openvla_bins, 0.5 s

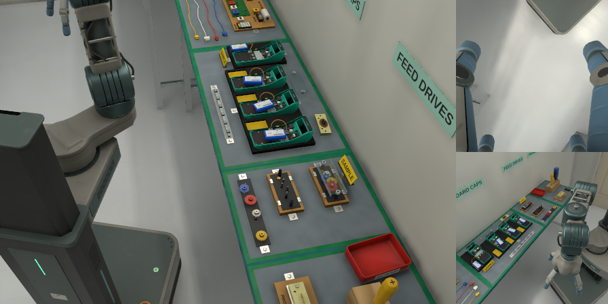R -460 -425 1342, -1 67 74, -99 -12 9, 160, tips 0 -93 158, 93 0 158, 0 93 158, -93 0 158. Base. Camera 1021, 1 -67 -74

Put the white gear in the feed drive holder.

129 128 128 128 128 128 255 128 128 128 128 128 128 128 128 128 128 128 128 167 123 75
